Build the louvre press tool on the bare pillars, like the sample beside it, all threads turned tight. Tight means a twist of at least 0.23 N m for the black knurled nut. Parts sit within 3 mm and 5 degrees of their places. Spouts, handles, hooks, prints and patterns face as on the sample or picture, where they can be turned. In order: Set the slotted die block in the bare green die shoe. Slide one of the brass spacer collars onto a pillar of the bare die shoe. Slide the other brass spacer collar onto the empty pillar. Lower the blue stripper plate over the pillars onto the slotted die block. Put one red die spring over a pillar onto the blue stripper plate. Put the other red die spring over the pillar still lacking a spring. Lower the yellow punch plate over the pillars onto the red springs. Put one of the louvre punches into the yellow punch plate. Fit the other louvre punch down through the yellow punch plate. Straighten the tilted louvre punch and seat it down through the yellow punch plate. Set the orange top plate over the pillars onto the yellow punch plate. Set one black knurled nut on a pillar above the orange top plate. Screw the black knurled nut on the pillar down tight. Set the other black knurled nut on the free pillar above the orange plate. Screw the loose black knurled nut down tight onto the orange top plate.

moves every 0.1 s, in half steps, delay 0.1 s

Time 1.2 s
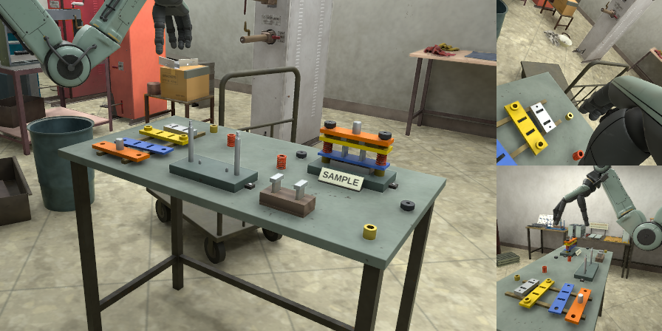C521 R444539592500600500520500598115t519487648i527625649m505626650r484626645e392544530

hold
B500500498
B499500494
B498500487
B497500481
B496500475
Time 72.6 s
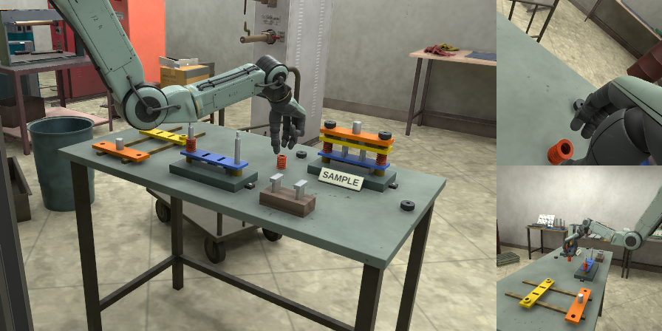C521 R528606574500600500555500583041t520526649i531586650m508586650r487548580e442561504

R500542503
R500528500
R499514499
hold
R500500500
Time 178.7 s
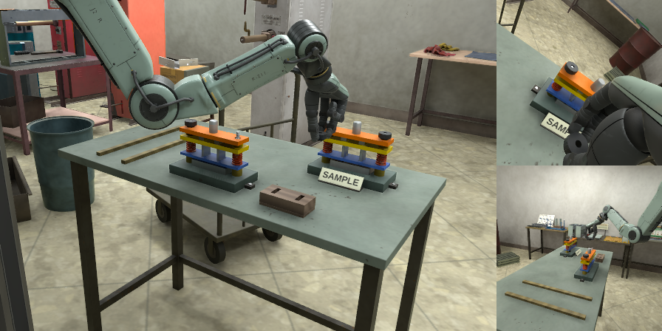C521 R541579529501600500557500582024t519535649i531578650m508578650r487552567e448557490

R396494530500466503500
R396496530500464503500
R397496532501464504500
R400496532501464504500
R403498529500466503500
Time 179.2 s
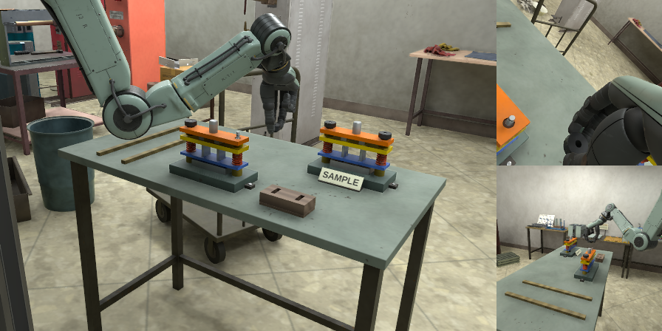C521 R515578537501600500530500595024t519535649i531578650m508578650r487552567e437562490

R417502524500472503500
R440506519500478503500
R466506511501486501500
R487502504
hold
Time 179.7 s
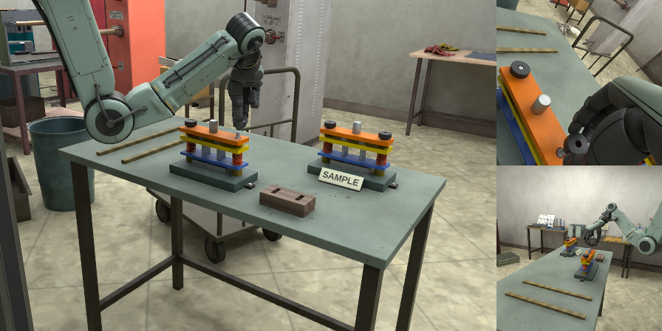C521 R496579543501600500507500600024t519535649i531578650m508578650r487552567e428564490

hold
hold
R500508500500500503500
R500516497
R500516497t503519495i498488496
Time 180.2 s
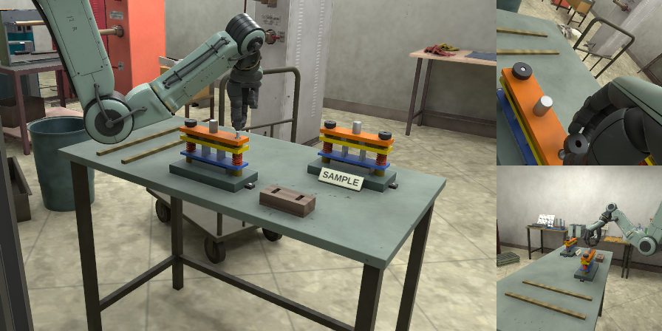C521 R496579543500600500506500600024t519535649i531578650m508578650r487552567e428564490

R500512497500504500500
R500508500500516500500
R499506501500526500500
R500506500500532500500
R499506499500536500500
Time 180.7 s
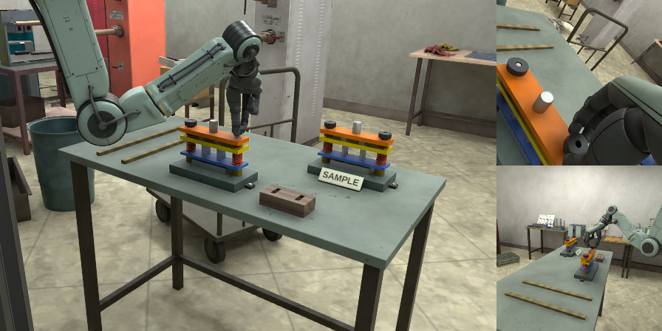C521 R496583542499600500517500598024t520534649i531578650m508577649r487552567e423565489

R500506500499538499500
R499504501499536499500
R499502501501532499500
R500500500501528499500
R500500500500516500500
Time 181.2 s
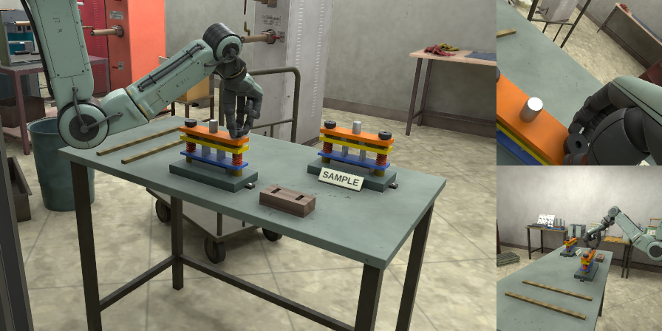C521 R496584542499600500550500587024t519534649i531577650m508577649r487552567e414567486

R500500500
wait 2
Rt501510498i499494499m500496499
Rt500499500i500499500m500499500
Ri500501500m500501500
hold
Rt500500499i500501500m500501500
Rt500499500i500501500m500501500
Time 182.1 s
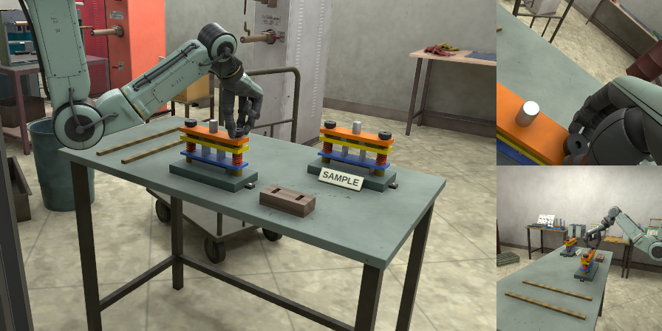C521 R496584542499600501556500583029t519531649i531580650m508579650r487552567e413567486

Rt500495500i500505500m500505500r500500501
Rt500492500i500510500m500510500r500498505
Ri500508500r500498506
Rt500496500i500504500m500505500r500499506
Rr500499507
Rt501500500m500499500r500499506
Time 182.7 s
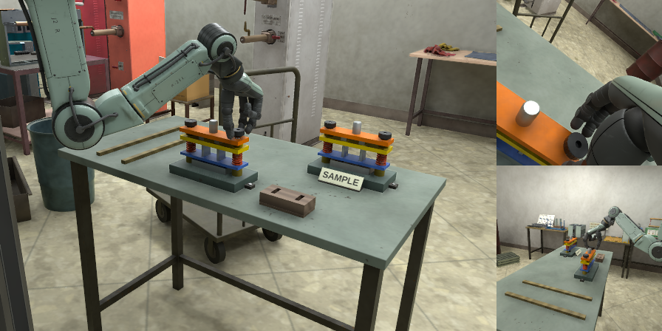C521 R496584542499600501556500583045t519524649i531588650m508588650r487550574e413567486

R503500506r500499505
R508502514499500499500
R504504533
R488502553
R499500557t500504500
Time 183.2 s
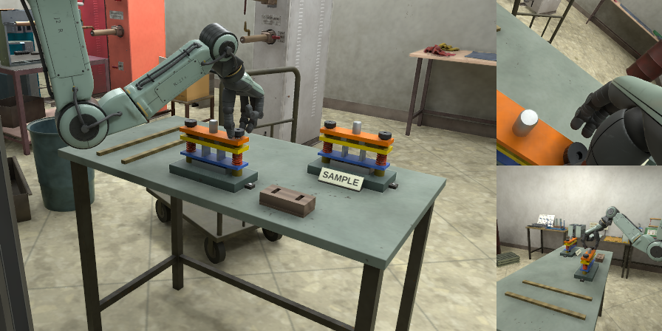C521 R496585547500600500556501583050t519519649i531588650m508588650r487549580e414566487

R536500549t500507499
R560500517t499507499
R561500472t497506499
R528502440t495502500
R480502433t495497501
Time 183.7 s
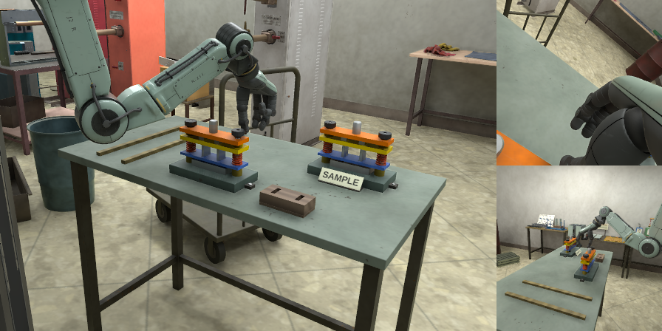C521 R506585549499600500556500583037t520532647i531588650m508588650r487549580e423565490

R446500461t497494501
R431500506t501493501
R451502544t506495501
R494502566t508501500
R537502553t505505500
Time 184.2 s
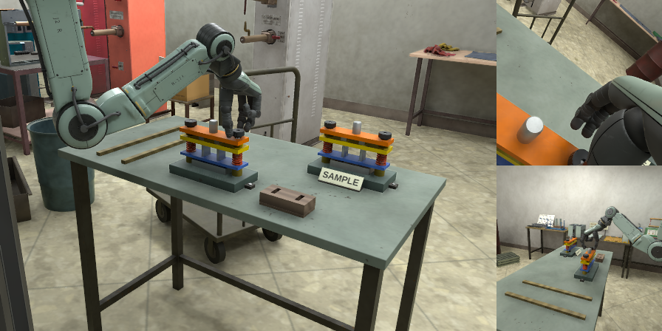C521 R495585550500600500556500583050t518519649i531588650m508588650r487549580e414567487

R565500515t502506499
R557500473t499505500
R525500437t495501500
R486502436t494497501
R446502463t496491501
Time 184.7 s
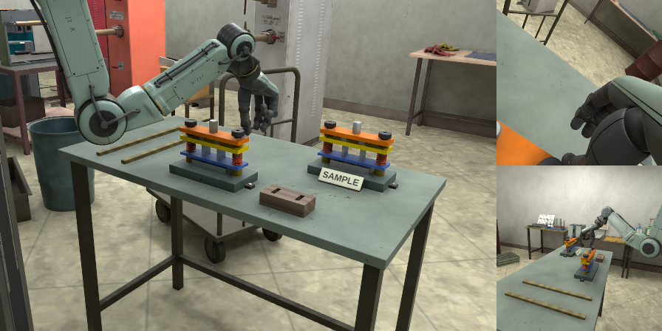C521 R505585546500600500556500583036t518532648i531588650m508588650r487549580e421566489

R441502490t500490501
R465502504t507493501
R490500504t507498500
Rt506501500
Rt504503500
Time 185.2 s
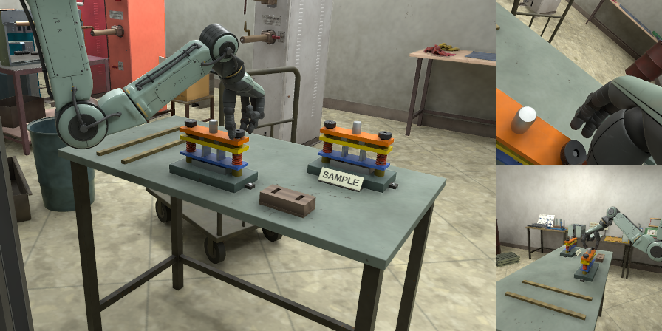C521 R497585545500600500555500583049t518520649i531588650m508588650r487549580e414566487

R494500514t503504500
R479500542t502505500
R493500556t502507500
R531500550
R558500520t498502500
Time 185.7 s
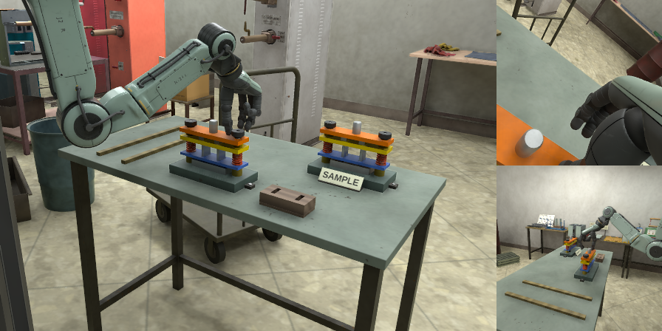C521 R496585554500600499556501583044t522524649i531588650m508588650r487549580e415566488

R560500479
R534500448t496498500
R493500435t495496500
R456502451t497493500
R434502486t500492500
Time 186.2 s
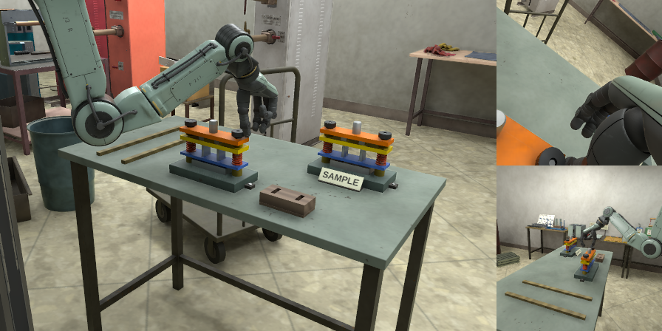C521 R504585545500600500556500583040t517529648i531588650m508588650r487549580e421566489

R443502527t504494501
R473502559t506499501
R513502560t505503500
R552500536t503506500
R559500498t500507499
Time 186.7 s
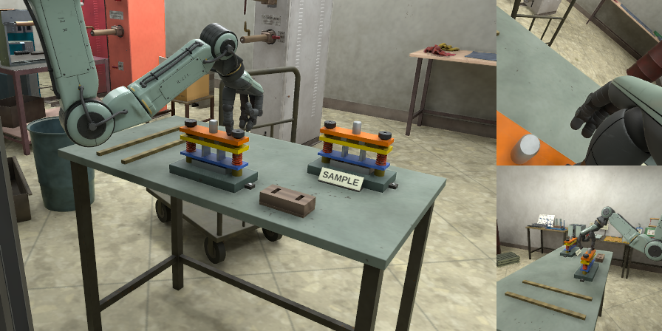C521 R498585555500600499556501583050t522519649i531588650m508587650r487549580e417566489

R543500458t496505499
R517500434t494500500
R492502428t494494501
R464504448t497491502
R444500485t499493501
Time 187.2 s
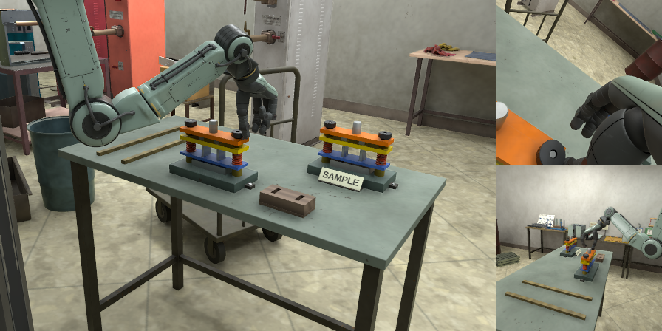C521 R504585543500600500556500583041t519527648i531588650m508587650r487549580e420566489

R450500503t500498500
R476504504t501500500
hold
R501502499
hold
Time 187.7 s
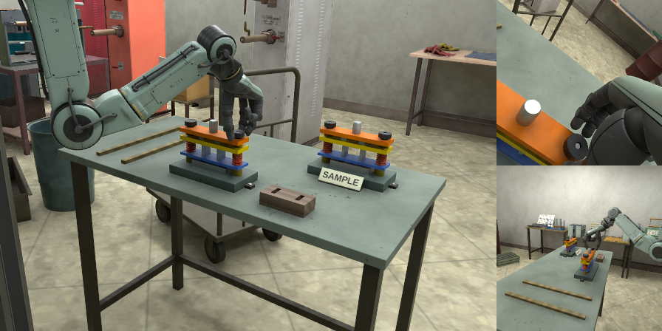C521 R496586543500600500556500583044t519524649i531588650m508587650r487549580e412567486

hold
hold
hold
R507498507
R508496517
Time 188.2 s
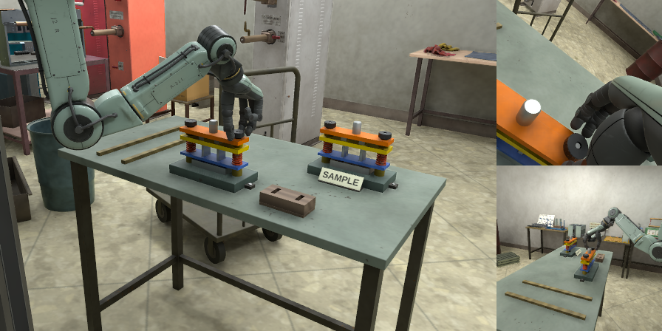C521 R496586543500600500556500583044t519524649i531588650m508587650r487549580e412567486

R497496528
R485500534
R492500538t502505499
R502500537t502506499
R493500507t501507499
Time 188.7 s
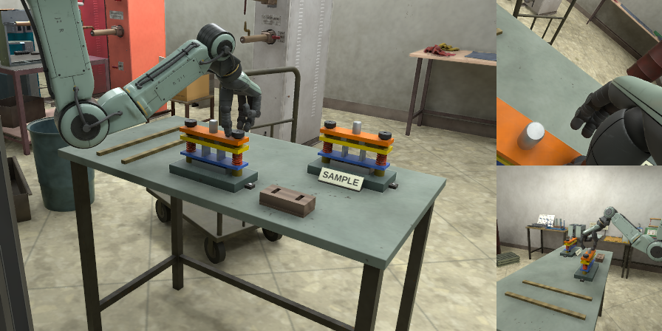C521 R495585551500600500556500583047t520521649i531588650m508587650r487549580e414566487

R481500471
R495500452t499501500
R518498452t499499500
R519502471t499498500
R509506492
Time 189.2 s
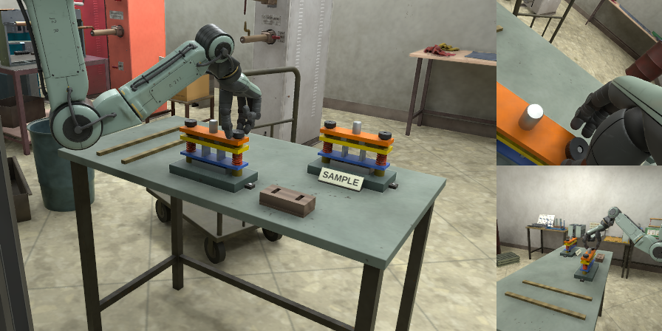C521 R495585543500600500556500583043t520526648i531588650m508587650r487549580e412567486

R500504500
hold
hold
hold
R501500501500468500500
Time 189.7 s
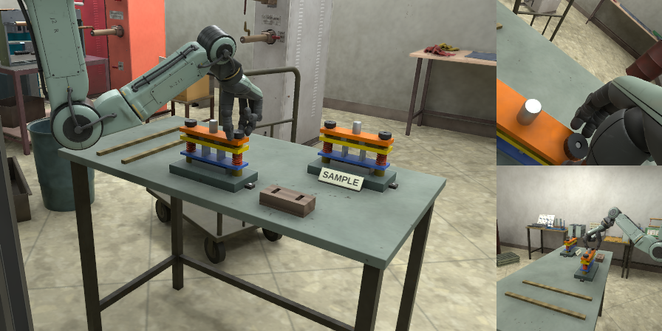C521 R496586543500600500556500583044t520525648i531588650m508587650r487549580e412567486

R501500501500436500500
R503500500500426500500
R501500499500424500500
R501500499500424500500
R499500499500430503500i500496499
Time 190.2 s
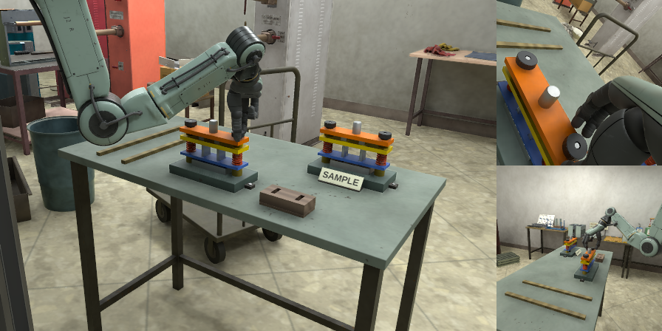C521 R496586543501600500498500600046t520525648i530591650m508587650r487549580e425565489

R499500499500456503500i500497499
hold
hold
Ri500501500
hold
